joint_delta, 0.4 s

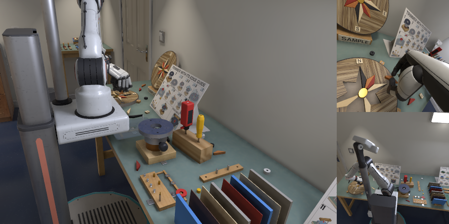R joints -76 32 109 -60 79 121, 308 412 897, 4 -3 -100, 72 -69 5, 0, tips 24 49 155, 26 80 157, 9 62 97, -14 58 86, -30 57 78. Torso joints 574. Base. Camera -111 -1015 1434, 43 80 -41, 89 -45 4

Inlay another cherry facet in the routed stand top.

R464611371529581525501t500503499i500497499m500500501r501500500l501500500 B500500500
